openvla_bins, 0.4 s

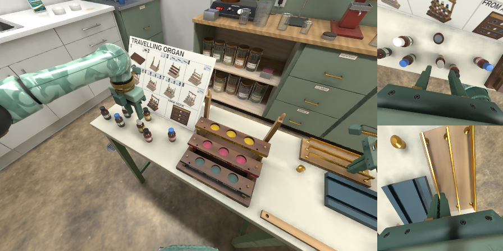R 541 142 493, 0 66 75, 51 -65 57, 3. L -204 -46 572, 0 64 76, 88 37 -31, 42. Base. Head 0 50. Camera 518, 0 -64 -77

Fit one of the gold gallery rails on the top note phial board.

98 114 86 128 128 128 0 128 128 128 128 128 128 98 128 128 128 128 128
